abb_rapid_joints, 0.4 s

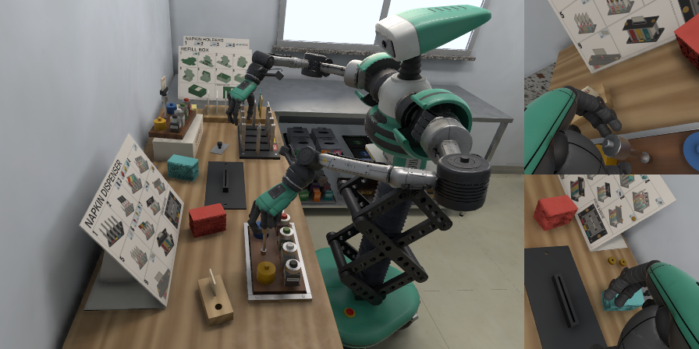R joints 90 52 -73 101 83 -65 8, 558 -135 233, 1 0 -100, 76 65 0, 51, tips 15 13 124, 24 80 125, 6 80 125, -10 40 66, -22 39 59. L joints 111 77 -114 119 52 -65 75, 502 332 128, 0 -2 -100, -92 -38 1, 35, tips 15 -22 125, 24 -72 126, 7 -72 125, -10 -40 66, -22 -39 60. Torso joints 239. Base. Camera 611 1064 751, -10 -84 -53, -99 8 7
T_ROB_R: MoveAbsJ [90.2,51.7,-72.8,100.6,82.6,-65.1,7.9], vmax, fine, tool0;
T_ROB_R: g_MoveTo 51.5;
T_ROB_R: Set_thumb [15.0,13.4,124.2];
T_ROB_R: Set_index [23.9,79.6,125.3];
T_ROB_R: Set_middle [6.0,80.1,125.2];
T_ROB_R: Set_ring [-10.3,40.0,66.2];
T_ROB_R: Set_little [-21.8,39.0,59.4];
T_ROB_L: MoveAbsJ [110.7,77.1,-113.6,118.9,51.8,-65.5,75.5], vmax, fine, tool0;
T_ROB_L: g_MoveTo 35.4;
T_ROB_L: Set_thumb [15.0,-21.6,124.6];
T_ROB_L: Set_index [24.0,-71.9,125.9];
T_ROB_L: Set_middle [6.6,-72.0,125.5];
T_ROB_L: Set_ring [-9.9,-40.1,66.0];
T_ROB_L: Set_little [-21.6,-39.2,59.5];
Set_torso [239.1];
Set_base [0.0,0.0,0.0];

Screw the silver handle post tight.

T_ROB_R: MoveAbsJ [90.3,51.7,-72.8,100.6,82.7,-65.2,7.9], vmax, fine, tool0;
T_ROB_R: g_MoveTo 51.3;
T_ROB_R: Set_thumb [15.0,13.1,124.2];
T_ROB_R: Set_index [23.9,79.7,125.3];
T_ROB_R: Set_middle [6.0,79.8,125.2];
T_ROB_R: Set_ring [-10.4,40.1,65.6];
T_ROB_R: Set_little [-21.6,38.6,59.0];
T_ROB_L: MoveAbsJ [109.7,58.3,-113.2,107.9,61.1,-96.0,123.3], vmax, fine, tool0;
T_ROB_L: g_MoveTo 27.3;
T_ROB_L: Set_thumb [15.1,-25.2,124.4];
T_ROB_L: Set_index [23.8,-68.3,125.4];
T_ROB_L: Set_middle [6.6,-67.3,124.8];
T_ROB_L: Set_ring [-9.9,-40.6,66.3];
T_ROB_L: Set_little [-20.5,-39.2,59.5];
